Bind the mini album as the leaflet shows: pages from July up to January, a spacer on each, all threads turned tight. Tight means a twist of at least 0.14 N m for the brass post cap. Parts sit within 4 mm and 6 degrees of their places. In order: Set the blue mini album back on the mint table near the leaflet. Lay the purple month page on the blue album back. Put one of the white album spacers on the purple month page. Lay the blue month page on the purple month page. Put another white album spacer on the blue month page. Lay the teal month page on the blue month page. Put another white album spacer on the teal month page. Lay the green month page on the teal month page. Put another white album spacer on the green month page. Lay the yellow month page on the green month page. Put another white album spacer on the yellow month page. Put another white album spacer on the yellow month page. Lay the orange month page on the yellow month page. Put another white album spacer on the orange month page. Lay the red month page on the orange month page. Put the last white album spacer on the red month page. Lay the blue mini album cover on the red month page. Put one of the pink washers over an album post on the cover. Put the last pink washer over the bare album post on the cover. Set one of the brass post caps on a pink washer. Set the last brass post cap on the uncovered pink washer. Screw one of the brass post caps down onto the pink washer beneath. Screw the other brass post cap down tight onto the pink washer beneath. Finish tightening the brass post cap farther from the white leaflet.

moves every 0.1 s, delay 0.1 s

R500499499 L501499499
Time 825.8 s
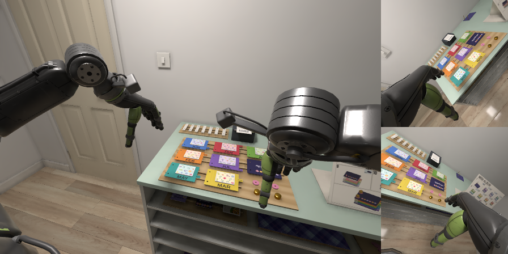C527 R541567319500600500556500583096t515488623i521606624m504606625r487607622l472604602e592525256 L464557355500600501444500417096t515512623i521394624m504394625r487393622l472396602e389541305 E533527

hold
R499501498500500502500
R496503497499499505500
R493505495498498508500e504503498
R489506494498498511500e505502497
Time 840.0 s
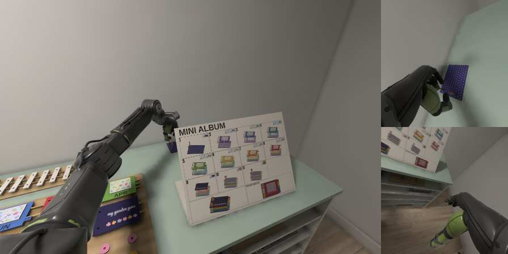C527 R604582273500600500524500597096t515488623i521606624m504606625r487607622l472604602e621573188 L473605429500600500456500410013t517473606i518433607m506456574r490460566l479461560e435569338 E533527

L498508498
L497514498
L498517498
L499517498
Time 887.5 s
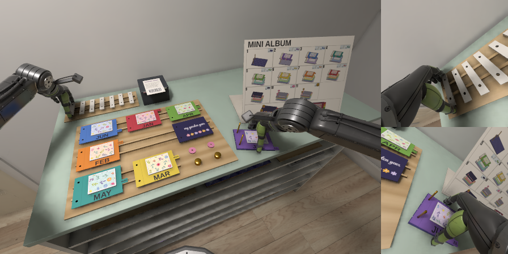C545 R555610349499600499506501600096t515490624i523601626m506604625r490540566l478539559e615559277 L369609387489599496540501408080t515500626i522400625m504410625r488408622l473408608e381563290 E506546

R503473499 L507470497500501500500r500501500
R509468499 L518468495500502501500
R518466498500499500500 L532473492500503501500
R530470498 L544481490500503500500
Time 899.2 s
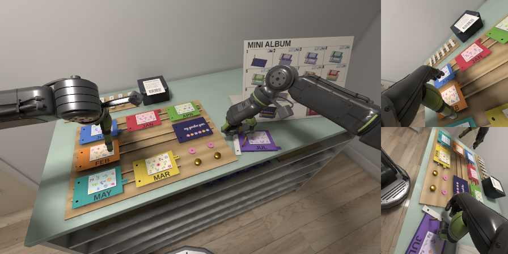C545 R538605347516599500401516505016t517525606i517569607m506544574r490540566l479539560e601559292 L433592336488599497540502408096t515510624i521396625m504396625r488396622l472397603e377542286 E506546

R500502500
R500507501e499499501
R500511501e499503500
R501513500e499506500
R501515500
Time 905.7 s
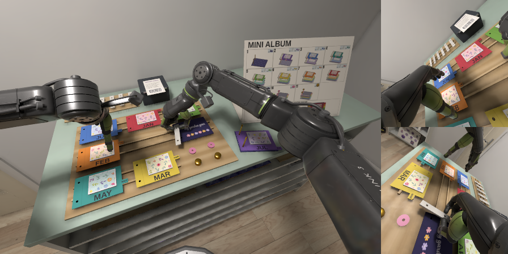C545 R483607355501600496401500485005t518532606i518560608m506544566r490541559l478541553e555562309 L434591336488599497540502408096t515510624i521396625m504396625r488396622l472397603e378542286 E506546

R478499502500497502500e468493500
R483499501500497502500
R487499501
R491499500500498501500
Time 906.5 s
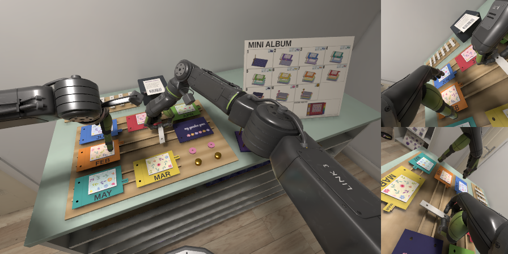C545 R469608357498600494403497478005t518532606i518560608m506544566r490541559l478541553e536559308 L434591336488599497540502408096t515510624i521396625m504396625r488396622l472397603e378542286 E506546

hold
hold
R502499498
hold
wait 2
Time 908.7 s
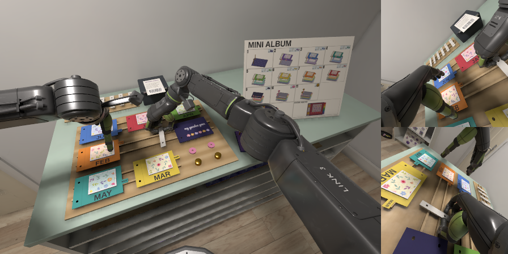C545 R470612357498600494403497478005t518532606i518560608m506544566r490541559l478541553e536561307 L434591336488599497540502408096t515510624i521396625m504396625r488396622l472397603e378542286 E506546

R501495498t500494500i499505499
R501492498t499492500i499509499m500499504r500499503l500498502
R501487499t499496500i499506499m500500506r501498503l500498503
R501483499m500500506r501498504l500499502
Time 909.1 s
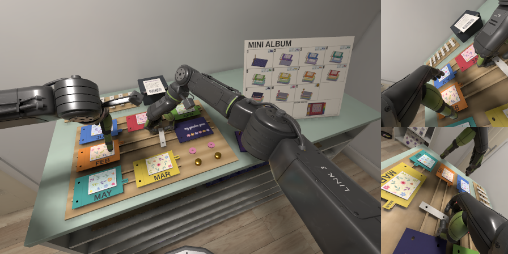C545 R470611356498600494402497478014t518527606i517566608m506544566r490541559l478541553e537561308 L434591336488599497540502408096t515510624i521396625m504396625r488396622l472397603e378542286 E506546

R501483499m500500505r500499503l501500502
R501486498
R501491498r500500502l500500502
Rl500500502
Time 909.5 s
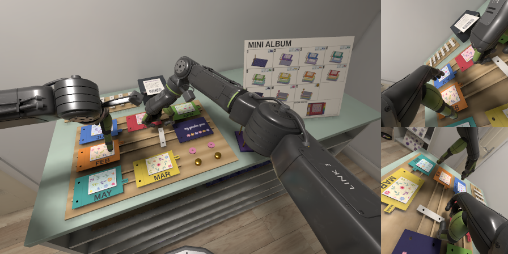C545 R470605357498600494402497478017t517525606i517569607m506544573r490539563l479540556e537558308 L434591336488599497540502408096t515510624i521396625m504396625r488396622l472397603e378542286 E506546

Rr500500502
Rr500501501l500500502
R501497498t499494500i499506500r500501501
R501490498t498486508i498516511r500501501
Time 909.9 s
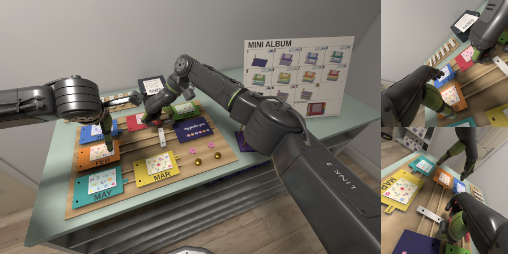C545 R470604357498600494402497478017t517525606i517569607m506544574r490540565l478540559e537557308 L434591336488599497540502408096t515510624i521396625m504396625r488396622l472397603e378542286 E506546

R502482499500501500500t499483515i498521518l501499501 L501498499
R506474499500504500500t499484516e513483502
R514471498501507500500t502490511e528479504 Le500501500
R529479497500512499500t500495504e548490503
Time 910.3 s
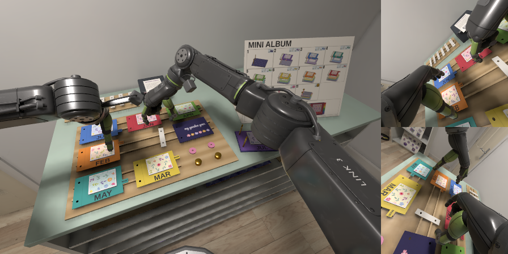C545 R471595357498600495402497482047t515506622i515591625m506544574r490540566l479539560e540553309 L434591336488599497540502408096t515510624i521396625m504396625r488396622l472397603e378542286 E506546

R543489496500517499500t501499501e563498499 L502499499
R550496495500519500500t499500500e567500494 L506499501
R551498494500518500500e560498490 L511499502
R550499495500518500500e555496485 L515499504500501500500
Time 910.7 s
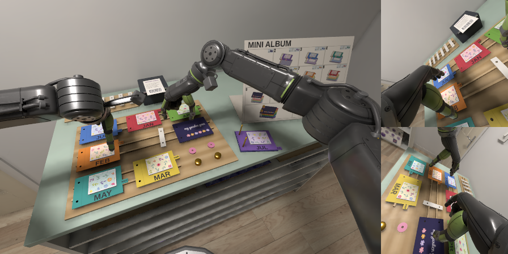C545 R489591355498600496400498507049t516504624i515591625m506544574r490540566l479539560e565550308 L435591336488599497540502408096t515510624i521396625m504396625r488396622l472397603e378542287 E506546

R549499495500519499500 L518499506
R550499495500519499500 L523499508500502500500
R550498495500518499500 L527499509499503500500
R550499495500518499500 L531501510499503500500
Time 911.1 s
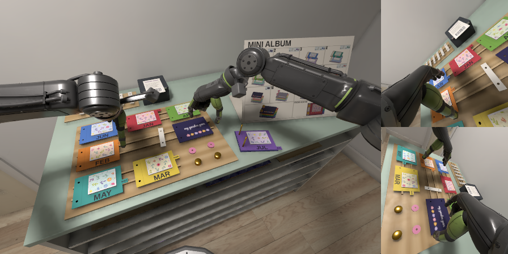C545 R511591353497600497406499535049t515503624i515591625m506544574r490540566l479539560e589548300 L444591340487599497537502407096t515510624i521396625m504396625r488396622l472397603e384541294 E506546

R549499495500519499500e537494473 L533503511500502500500e528495524
R550499496500519499500e534492471 L533505511500502500500
R550499496500518499500 L532508511500503500500
R549499495500518499500 L529511509500503499500
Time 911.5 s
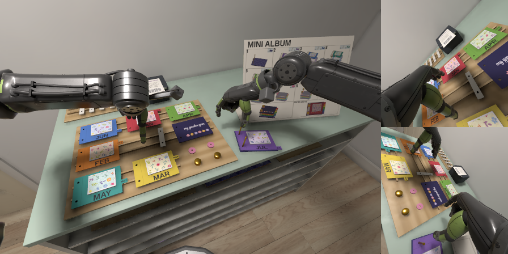C545 R533591352498600498420500560049t515503624i515591625m506544574r490540566l479539560e605545288 L457593345487599496534501406096t515510624i521396625m504396625r488396622l472397603e396539304 E506546

R549498495500519499500 L524511508500502499500
R549499496500519499500 L519511506500502500500
R549499496501518499500e519498472 L515510505500502500500
R548499496501518499500e517497472 L511508504
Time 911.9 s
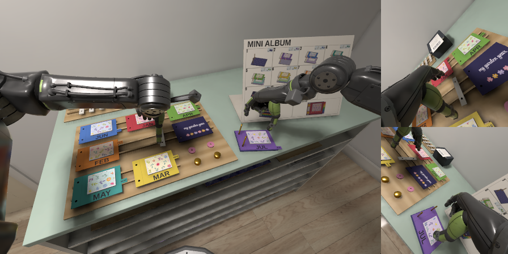C545 R554591350498600498440500580049t515503624i515591625m506544574r490540566l479539560e616545275 L467599349487599496531501405096t515510624i521396625m504396625r488396622l472397603e405542311 E506546

R549499496500519499500 L507506502500501499500
R549499495500519499500 L503504500
R548498496500518499500 L500500500
R547498496500518498500
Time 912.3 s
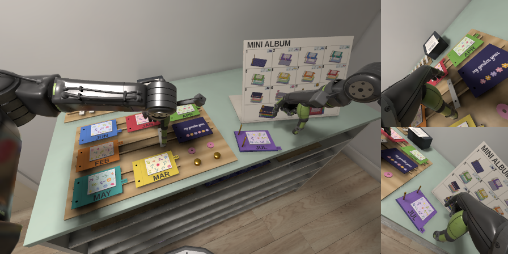C545 R576591348498600500465500594049t515503624i515591625m506544574r490540566l479539560e623546262 L470602350488599496529500404096t515510624i521396625m504396625r488396622l472397603e408543313 E506546

R546499496500518498500
R540499496500516499500
R534499497500513499500
R524499498500509499500
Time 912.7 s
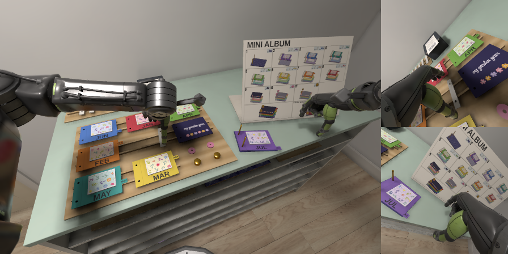C545 R595591347500600500490500599049t515503624i515591625m506544574r490540566l479539560e627547254 L470601350488599496529500404096t515510624i521396625m504396625r488396622l472397603e408543313 E506546

R516499498500506499500
R508498499
R502498499501501500500
hold
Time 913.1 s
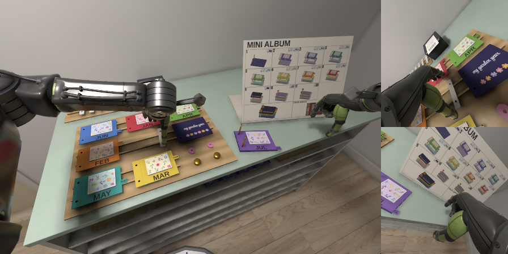C545 R602591347500600500497500600049t515503624i515591625m506544574r490540566l479539560e627548251 L470601350488599496529500404096t515510624i521396625m504396625r488396622l472397603e408543313 E506546

hold
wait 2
R498499500
R496498500 L498499499
hold
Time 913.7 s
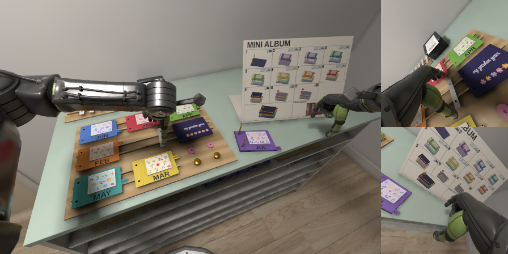C545 R602591347500600500498500600049t515503624i515591625m506544574r490540566l479539560e627548251 L470601350488599496529500404096t515510624i521396625m504396625r488396622l472397603e408543313 E506546

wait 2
Rt500499500
Rt500497500i502503500m500500507
R499499499t500492500i504508500m499505525
Rt500488499i506510500m499529545
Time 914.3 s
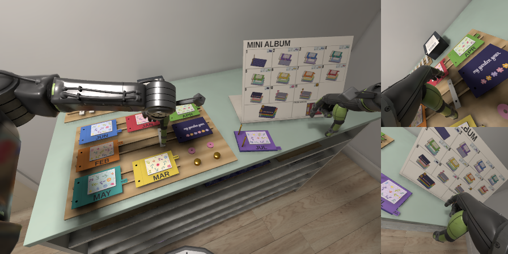C545 R601591347500600500498500600051t515502624i516592625m506543578r490540566l479539560e627548251 L470601350488599496529500404096t515510624i521396625m504396625r488396622l472397603e408543313 E506546

Rt500488499i506511499m498552543
Rt500492499i505507499m499551527
Ri503504499m503538507
Rm502519500
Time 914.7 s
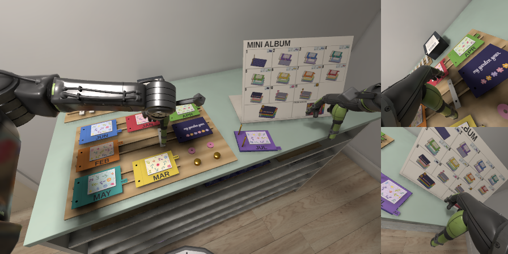C545 R601591347500600500498500600096t515488623i523605624m504594626r490540566l479539560e627548251 L470601350488599496529500404096t515510624i521396625m504396625r488396622l472397603e408543313 E506546

Rm502509499
hold
hold
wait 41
L497505499
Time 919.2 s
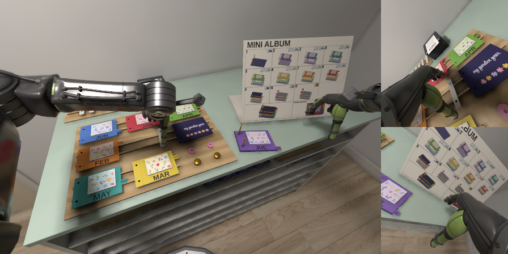C545 R601591347500600500498500600096t515488623i524606624m506606625r490540566l479539560e627548251 L470601350488599496529500404096t515510624i521396625m504396625r488396622l472397603e408543313 E506546

L496511498
L496514498500501500500
L498515499
L499513500
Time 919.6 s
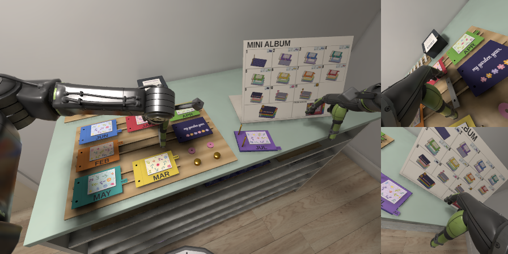C545 R601591347500600500498500600096t515488623i524606624m506606625r490540566l479539560e627548251 L469606350487599496529500404096t515510624i521396625m504396625r488396622l472397603e407546313 E506546

L499510499
L499505499
hold
hold
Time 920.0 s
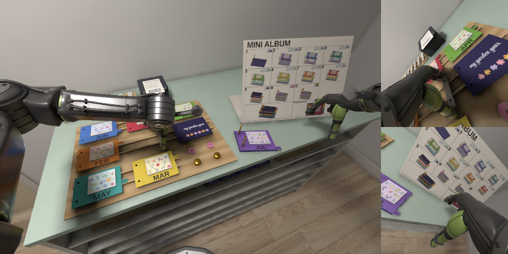C545 R601591347500600500498500600096t515488623i524606624m506606625r490540566l479539560e627548251 L469610350487599496528500404096t515510624i521396625m504396625r488396622l472397603e407548313 E506546

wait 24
Lt500495501i500502501m500503500r500503500l500501500
Lt500487501i500511501m500511500r500511500l501507504
Lm500512500r500511500
Lt500497500i500506500m500499500r500504500l500504502
Lt500497501i500499501m500495500
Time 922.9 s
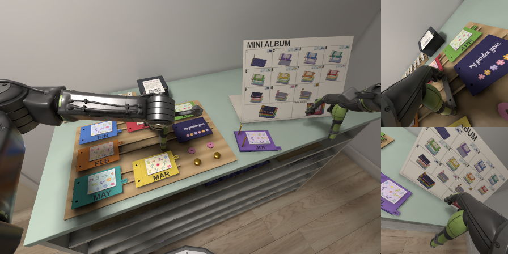C545 R601591347500600500498500600096t515488623i524606624m506606625r490540566l479539560e627548251 L469610350488599497528500404085t515503624i521402626m504405625r488405622l472403606e407548313 E506546

Lt501490502i499502502m500496500
Lt501485503i499505502m500502500
L499493499t501489502i499508502
L499485499t500490501i500511502m500503500r500501500e499489499
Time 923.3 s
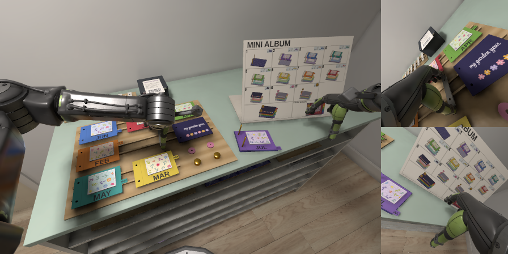C545 R601591347500600500498500600096t515488623i524606624m506606625r490540566l479539560e627548251 L469610350488599497528500404085t515500625i521399626m504402626r488404622l472403606e407548313 E506546

Re499495501 L502476499500501500500
L507470499m500501500
L521470499500502500500t501489501l500501501
L535476498500504500500m500501500r500501500
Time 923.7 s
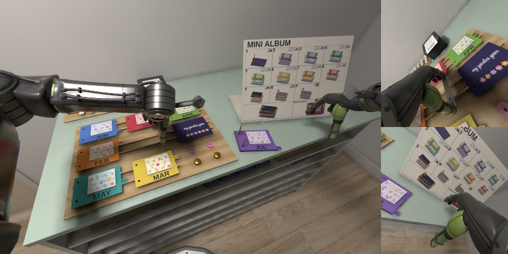C545 R601591347500600500498500600096t515488623i524606624m506606625r490540566l479539560e627546251 L470601350487599497528500404083t515501625i521400626m504404626r488405622l472403606e408542313 E506546

L546486498500505500500
L550495498500505500500e547497513
L551500497500504500500e547497510
L550501497500504500500
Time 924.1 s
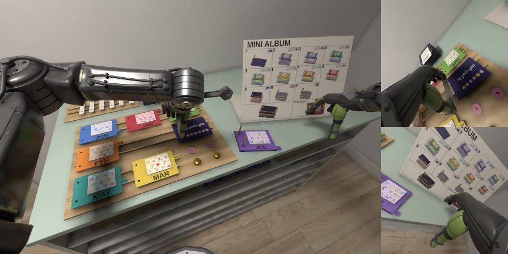C545 R601591347500600500498500600096t515488623i524606624m506606625r490540566l479539560e627546251 L489594349487599497521500402083t515501625i521400626m504405626r488406622l472404607e424540318 E506546

L551501497500505500500
L551500497500505499500
L550501497500504499500
L548501498500504499500e546501495
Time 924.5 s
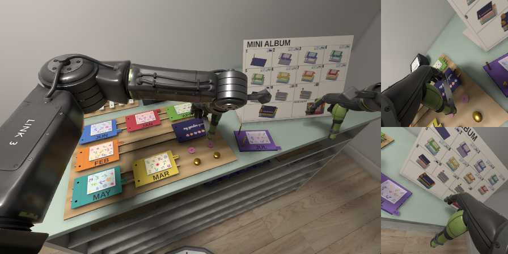C545 R601591347500600500498500600096t515488623i524606624m506606625r490540566l479539560e627546251 L512595349486599498515500401083t515501625i521400626m504405626r488406622l472404607e445540320 E506546

L542500498500504499500
L535499498500503500500
L526501498500502500500
L518500498501502499500
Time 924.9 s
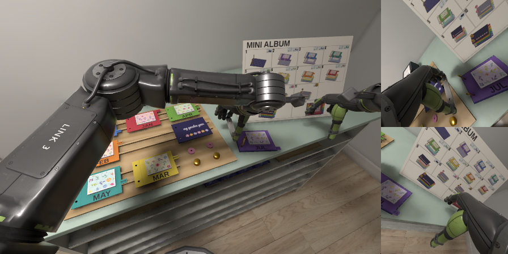C545 R601592347500600500498500600096t515488623i524606624m506606625r490540566l479539560e627546251 L531596348486599498509499400083t515501625i521400626m504405626r488406622l472404607e463542317 E506546

L510499499
hold
hold
Lt502489501i499511501
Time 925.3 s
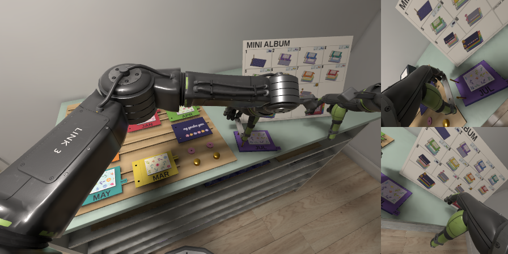C545 R601591347500600500498500600096t515488623i524606624m506606625r490540566l479539560e627546251 L537596348486599499508500400083t515501625i521400626m504405626r488406622l472404607e468542316 E506546

hold
hold
hold
Lt501488501m500501500r500501500l500501500
hold
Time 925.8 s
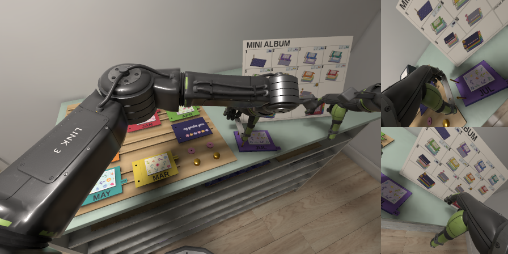C545 R601591347500600500498500600096t515488623i524606624m506606625r490540566l479539560e627546251 L537596348486599499508500400083t516501625i521401625m504405626r488406622l472405607e468542316 E506546

hold
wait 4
Lt500488501i500512502
hold
hold
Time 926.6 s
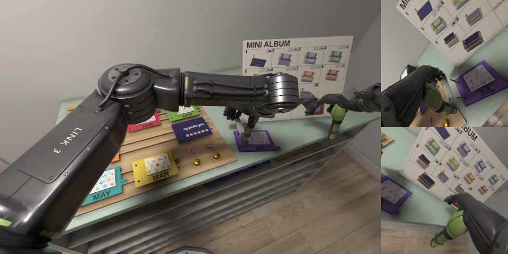C545 R601591347500600500498500600096t515488623i524606624m506606625r490540566l479539560e627546251 L537596348486599499508500400082t516501625i521401625m504406626r488406622l472406607e468542316 E506546

hold
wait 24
Lt501489500i499513502
hold
hold
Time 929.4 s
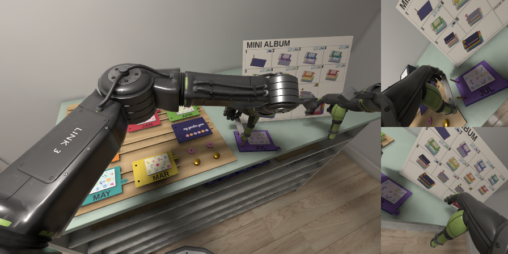C545 R601591347500600500498500600096t515488623i524606624m506606625r490540566l479539560e627546251 L537596348486599499508500400082t515501625i521401625m504406626r488406622l472406607e468542316 E506546

hold
hold
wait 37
L503500499
L507501499501499500500
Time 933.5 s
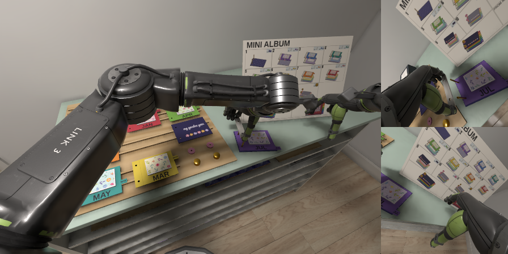C545 R601591347500600500498500600096t515488623i524606624m506606625r490540566l479539560e627546251 L537596348486599499508500400083t515501624i521401625m504406626r488406622l472406607e468542316 E506546

L508503498e511509496
L506504498e507514498
Re500501501 L502505499e505510499
L500505500
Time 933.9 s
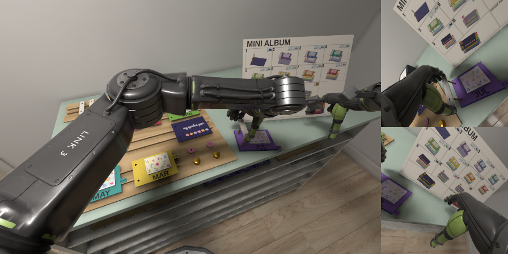C545 R601591347500600500498500600096t515488623i524606624m506606625r490540566l479539560e627546251 L540598348486599500509501400083t515501624i521401625m504406626r488406622l472406607e471546315 E506546

L499507499
L499504499
hold
hold
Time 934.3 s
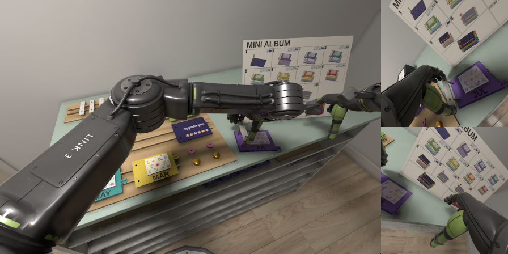C545 R601591347500600500498500600096t515488623i524606624m506606625r490540566l479539560e627547251 L540600348486599500508501400083t515501624i521401625m504406626r488406622l472406607e471547315 E506546

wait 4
Lt500488501i500512502
hold
hold
hold
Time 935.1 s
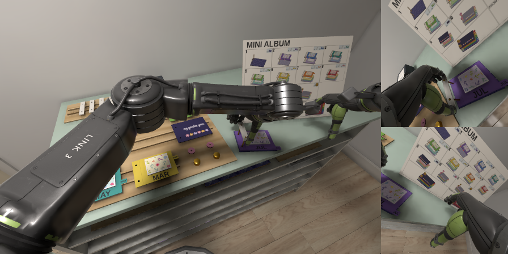C545 R601591347500600500498500600096t515488623i524606624m506606625r490540566l479539560e627547251 L540601348486599500508501400083t515501624i521401626m504406626r488406622l472406607e471548315 E506546

L499499499
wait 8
Lt502488501i499512502
hold
hold
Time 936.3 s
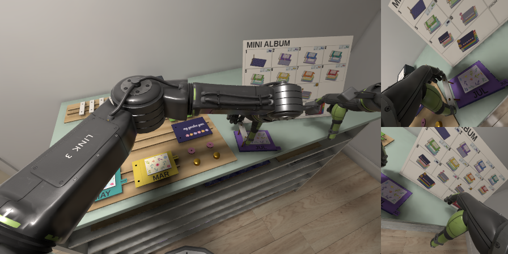C545 R601591347500600500498500600096t515488623i524606624m506606625r490540566l479539560e627547251 L540601348486599500508501400083t515501624i521401626m504406626r488406622l472406607e471548315 E506546

hold
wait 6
L499505499
L499512499
L499517499e502515500
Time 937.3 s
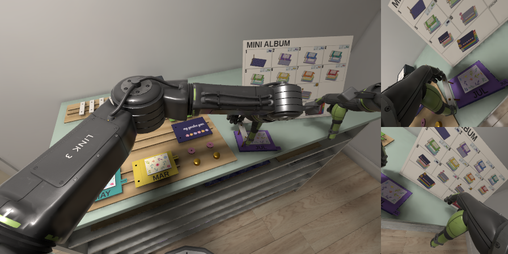C545 R601591347500600500498500600096t515488623i524606624m506606625r490540566l479539560e627547251 L540602348486599500508501400083t515501624i521401626m504406626r488406622l472406607e471548315 E506546

L499518499e501520499
L499515499e502516499
L498510500e501509499
L498506499
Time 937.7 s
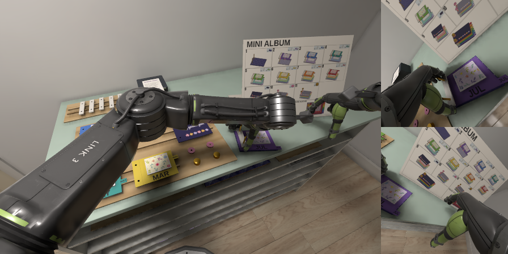C545 R601591347500600500498500600096t515488623i524606624m506606625r490540566l479539560e627547251 L540609348486599500508501400083t515501624i521401626m504406626r488406622l472406607e471554315 E506546

hold
hold
hold
hold
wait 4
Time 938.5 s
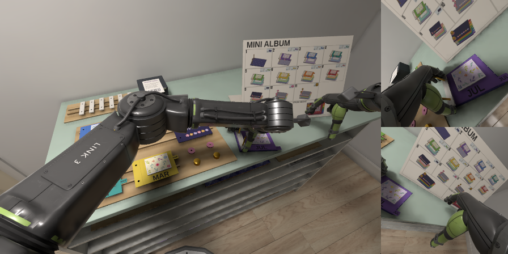C545 R601591347500600500498500600096t515488623i524606624m506606625r490540566l479539560e627547251 L540611348486599500508501400083t515501624i521401626m504406626r488406622l472406607e471556315 E506546

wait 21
R499498499t500502501i500498501m500497500 L499498499t501491501i499510501
L499496500t500496501i500504501
L499490500t500501500i500499500m500499500r500499500l500499500
L499482499t500503500i500498500m500497500r500497500l500498500
L496472500t500505500i500497500m500494500r500494500l501497499
